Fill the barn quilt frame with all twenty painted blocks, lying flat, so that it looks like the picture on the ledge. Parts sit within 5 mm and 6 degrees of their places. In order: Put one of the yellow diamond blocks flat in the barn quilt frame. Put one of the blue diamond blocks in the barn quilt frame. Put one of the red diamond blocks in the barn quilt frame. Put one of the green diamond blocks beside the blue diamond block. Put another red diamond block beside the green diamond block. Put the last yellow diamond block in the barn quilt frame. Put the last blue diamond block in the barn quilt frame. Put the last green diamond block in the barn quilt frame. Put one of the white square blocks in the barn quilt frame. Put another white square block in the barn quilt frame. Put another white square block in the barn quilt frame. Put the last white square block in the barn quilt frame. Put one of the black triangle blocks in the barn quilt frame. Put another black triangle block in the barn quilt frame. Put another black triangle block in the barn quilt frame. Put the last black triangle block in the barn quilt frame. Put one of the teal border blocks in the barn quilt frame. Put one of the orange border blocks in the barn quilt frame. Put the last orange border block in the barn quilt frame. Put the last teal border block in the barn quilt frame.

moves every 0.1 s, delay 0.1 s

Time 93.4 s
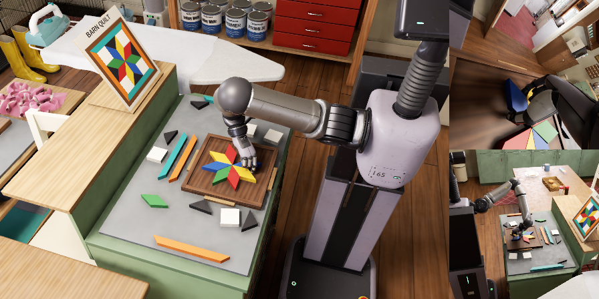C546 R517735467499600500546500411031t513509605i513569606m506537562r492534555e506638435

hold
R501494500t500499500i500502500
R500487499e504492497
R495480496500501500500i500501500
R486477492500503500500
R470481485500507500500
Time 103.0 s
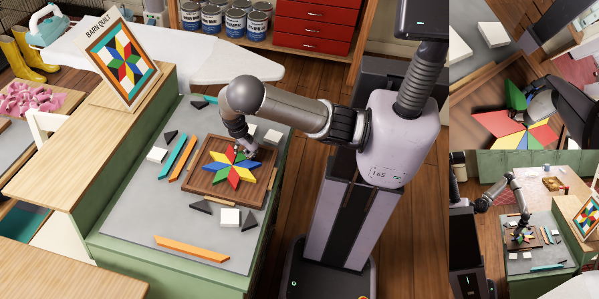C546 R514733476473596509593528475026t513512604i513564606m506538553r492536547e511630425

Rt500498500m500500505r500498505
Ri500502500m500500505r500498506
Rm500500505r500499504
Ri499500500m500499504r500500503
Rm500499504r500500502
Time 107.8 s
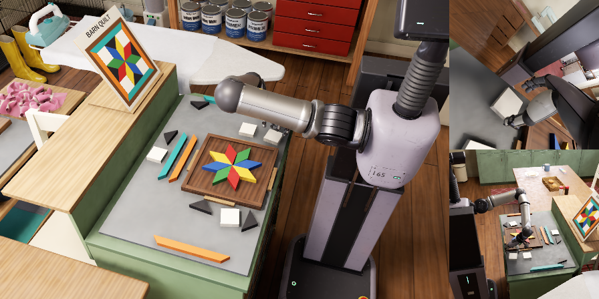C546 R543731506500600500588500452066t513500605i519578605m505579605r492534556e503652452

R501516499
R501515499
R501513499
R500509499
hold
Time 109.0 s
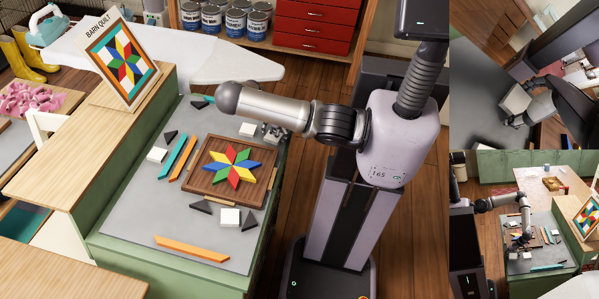C546 R543738506500600500588500452063t513501605i519577606m505577605r492534556e503655454

Rt500507500i500497500m500496500r500500498
Ri500496500m500495500r500500499
Ri500496500m500495500
Rt500504500i500496500m500495500r500500501
Rt500502500i500501500m500499500
Rt500508500i500497500m500497500r500500499
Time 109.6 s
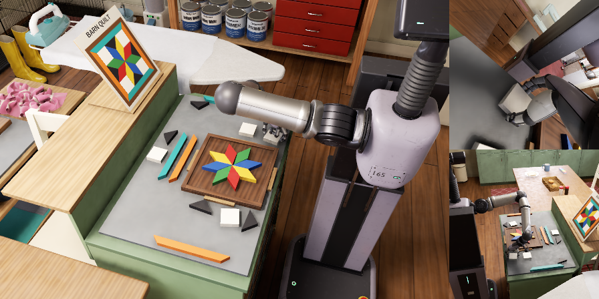C546 R543738506500600500588500452052t513507605i520572606m505572605r492534555e503655454

Rt501515499i500494500m500494499r500500497
Rt501516499i500493500m500492499
R501496499t501516498i499492499m500491498r500500498
R501491499m500490498r500500498
R501482498r500500498
R500474498t500516498m500491499r500500498
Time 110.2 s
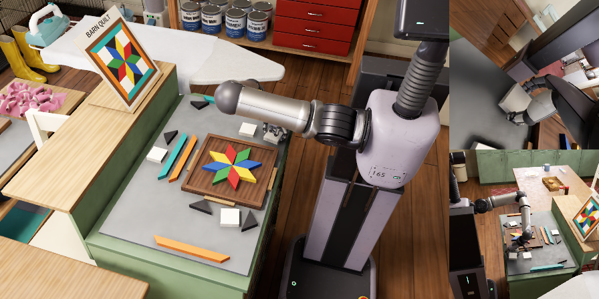C546 R543735506500600500588500452050t513508605i520571605m505571605r492534551e503654454

R495472489501498502500
R487476474502495504500r500500498e504463470
R479483458504492507500e509453459
R475491448504490508500e514451453
R475496448504490508500r500501498
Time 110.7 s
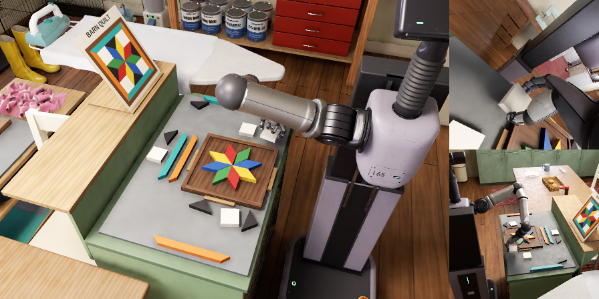C546 R536726495493600503591508460050t513508605i520571605m505571605r492534549e505638440

R478498454503491507500
R482499463502493506500
R487499473501494505500
R491499482501496504500r500501500
R495499489
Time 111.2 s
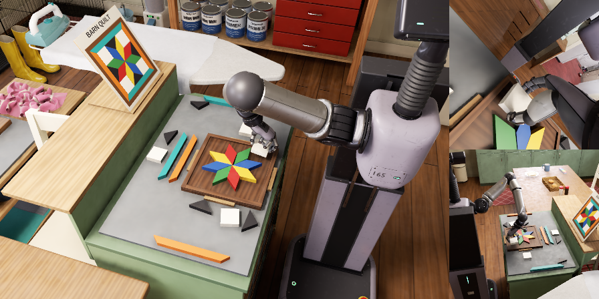C546 R528726479484598506594517470050t513508605i520571605m505571605r492535547e512629427

R498500493
hold
hold
hold
R500503500499499501500
R500507501498499502500
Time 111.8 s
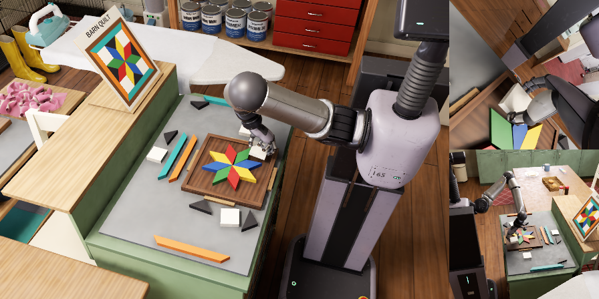C546 R528726478483598506594518471050t513508605i520571605m505571605r492536547e512628426

R501511501498499502500
R501513500499499502500
R501513499
R501511499
R499506498
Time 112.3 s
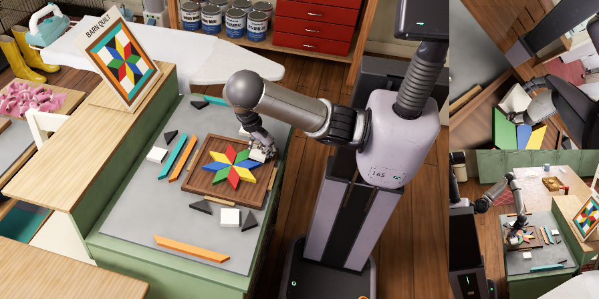C546 R528731478480598503594520472050t513508605i520571605m505571605r492536547e510630430

R497503498
R497501498
R497500498
hold
hold
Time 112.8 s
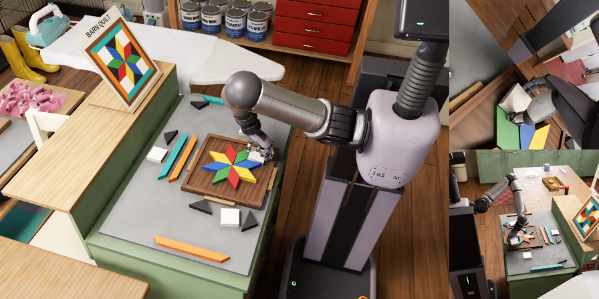C546 R526733478480598503594520472050t513508605i520571605m505571605r492536547e510631430

R500500499
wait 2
R501499499
hold
Rt500512499i500495500m500493499
Rt500504500i500498500m500498500
Rt500499500i500501500m500501500
Rt500498500i500502500m500502500
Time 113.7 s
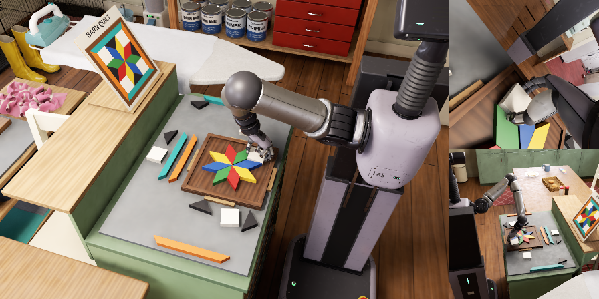C546 R526733477480598503594520472053t513506605i520572605m505572605r492536547e510630430

Rt500497500i500504500m500503500
Rt500496500i500504500m500504500
Rt500496500i500504500m500504500r500499504
Ri500502500r500498505
Rr500498505
Rr500499504
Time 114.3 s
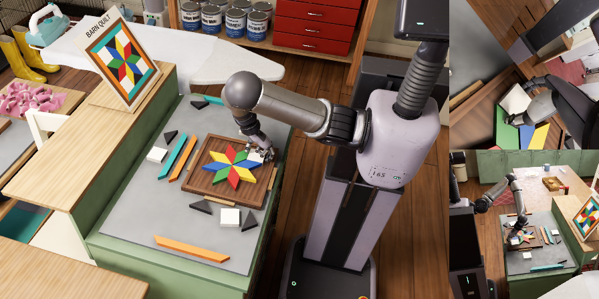C546 R526733477480598503594520472062t513502605i520577605m505577605r492534551e510630430

Rr500500503
hold
hold
R501494499t500498500i500502500m500502500r500500501e503495500
R501488501
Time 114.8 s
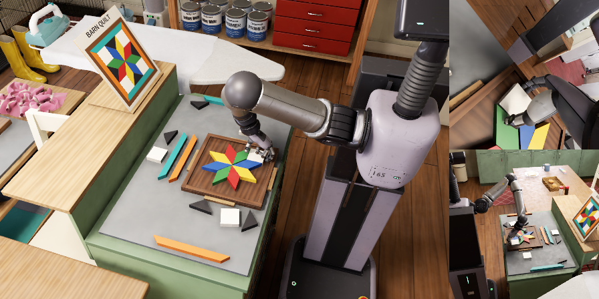C546 R526732477480598503594520472063t513501605i520577605m505577605r492534555e510630430

R499483510499500498500
R497483523499500496500
R493487540499501494500
R491493553499501492500
R490497561499501491500
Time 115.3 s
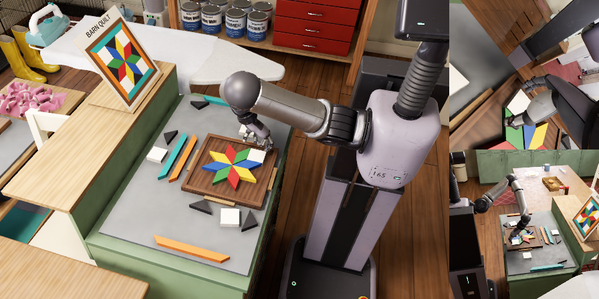C546 R524727489486599502595514471066t513500605i520579605m505579605r492534555e508634434

R491499562499500491500
R492500556499500492500
R493502547499500493500
R495504534499500495500
R497506523500500497500
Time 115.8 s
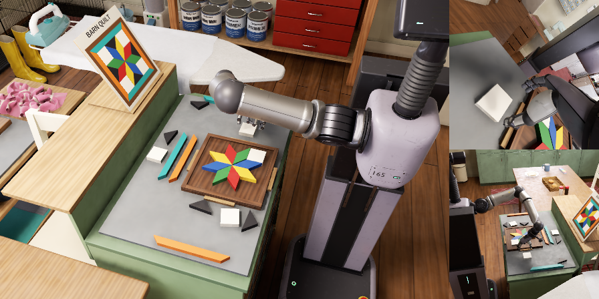C546 R520727512499600500596501471066t513500605i520579605m505579605r492534555e503651450

R499505512
R500504505
hold
hold
R500500499500500500500
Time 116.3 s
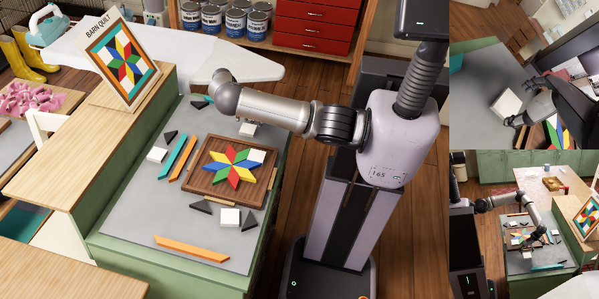C546 R520729515500600500596500470066t513500605i520579605m505579605r492534555e503654453

hold
hold
R501504499
R500509499
R500514499
R500516499
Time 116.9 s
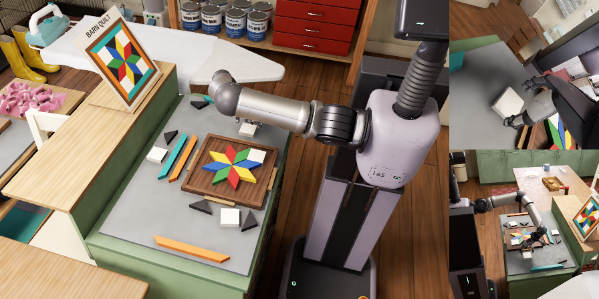C546 R520732515500600500596500470066t513500605i520579605m505579605r492534555e503656454

R501514499
R501512498
R501508499
R501505499
hold
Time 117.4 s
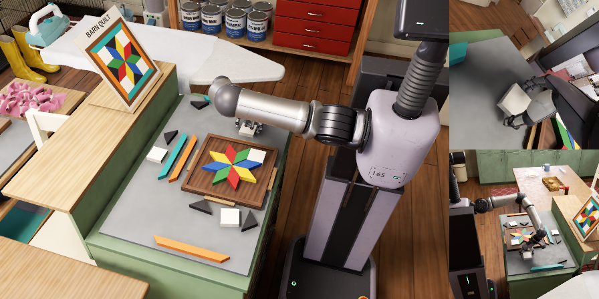C546 R520737515500600500596500470066t513500605i520579605m505579605r492534555e503658455

hold
hold
Rt500504500i500495500m500496500
Rt500511500i500489500m500489500
Rt500505501i500497501m500498500
Rt500502500i500498500m500498500
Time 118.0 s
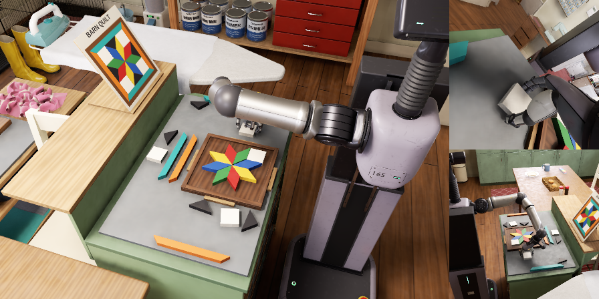C546 R520737515500600500596500470053t513506605i520572606m505572606r492534555e503658455

Rt500501500i500498500m500499500
Rt500508499i500494499m500494499r500500499
Rt501514499i500492500m500492499r500500497
Rt501516499i499492500m500492499
R501498499t501517499i499491500m500491499
R501493499i499491499r500500498
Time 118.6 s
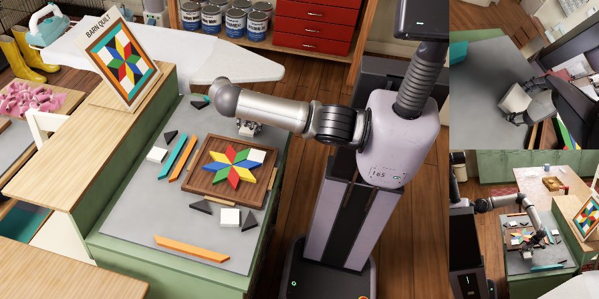C546 R520737515500600500596500470050t513507605i520570606m505571605r492534553e503658455

R501486499t501516498r500500498e500493497
R500477497r500500498e500488494
R500471492e500482488
R500473474501500502500r500500498e501470476
R499480454501500503500e504459465
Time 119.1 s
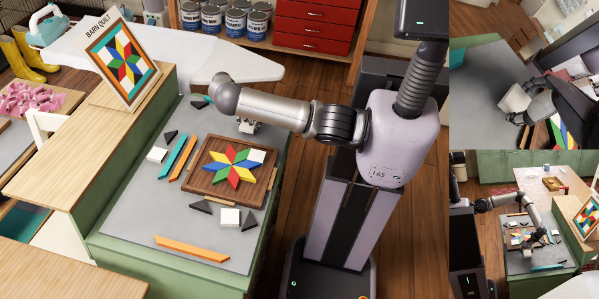C546 R519730514500600500596500470050t513507605i520570605m505570605r492534550e503651451

R499489438501500504500e508455458
R499495431501500504500r500501498e512458456
R499498431501500504500e515463456
R498499431501500504500e518467456
R498499431501500505500e521470457
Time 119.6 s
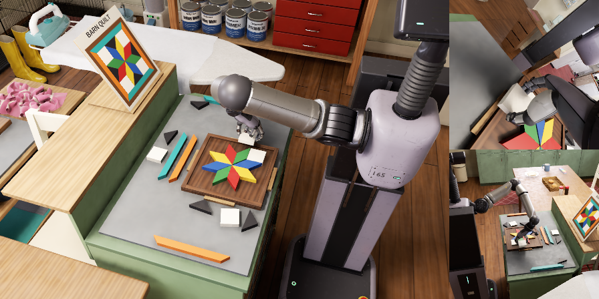C546 R519726488493600502595507471050t513507605i520570605m505570605r492535548e508633432

R499499431501500505500t500517498r500501499e524473457
R499499431501500505500e526475459
R499499432501500504500e528478461
R499499439501500504500e527482467
R499500448501500503500e524487473
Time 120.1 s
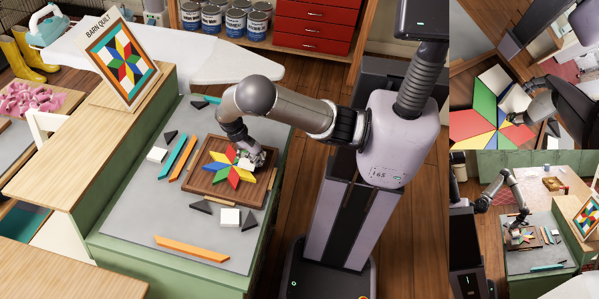C546 R517726458486599505595515471050t512507604i520570605m505570605r492536547e520623414

R499500461
R500499472500500502500
R500499483
R501499490
hold
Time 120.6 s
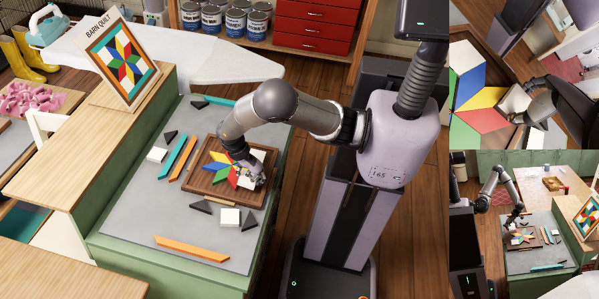C546 R517726444483598506594518471050t512507604i520570605m505570605r492536547e526620408

hold
hold
R501503500499501501500
R501507500499502502500
R502511500499502502500
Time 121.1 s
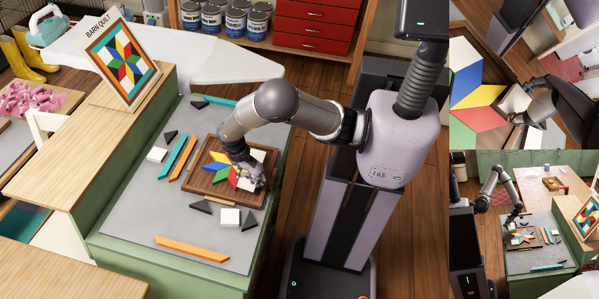C546 R517727443482598505594519470050t512507604i520570605m505570605r492536547e525620408

R502513500
R501513500
R501511500t502517498
R500506501
R499503503
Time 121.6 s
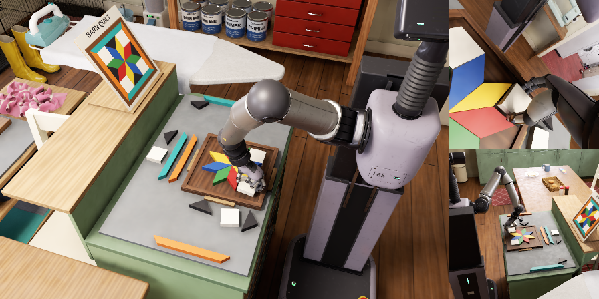C546 R517732444481598505593519469050t513507604i520570605m505570605r492536547e522623411

R499501504
R499500504
hold
hold
hold
